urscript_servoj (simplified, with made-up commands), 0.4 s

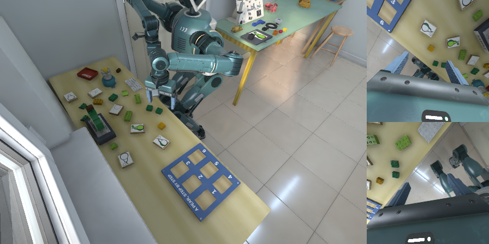R joints 123 -6 -97 86 -56 83 -68, 336 118 208, 0 0 -100, -41 -91 0, 94. L joints 139 66 -126 85 -72 101 -123, 440 449 234, 0 -1 -100, 67 -74 0, 94. Torso joints 251. Base. Camera 653 969 798, -34 -53 -78, -87 49 5
right: servoj([2.1527, -0.0990, -1.7007, 1.5060, -0.9721, 1.4480, -1.1872])
right: rq_move(37)
left: servoj([2.4246, 1.1474, -2.1983, 1.4769, -1.2626, 1.7698, -2.1524])
left: rq_move(37)
set_torso([0.251])
set_base([0.000, 0.000, 0.0000])

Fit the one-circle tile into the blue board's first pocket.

left: servoj([2.4258, 1.1486, -2.1979, 1.4790, -1.2632, 1.7694, -2.1511])
set_base([0.006, 0.033, -0.2504])
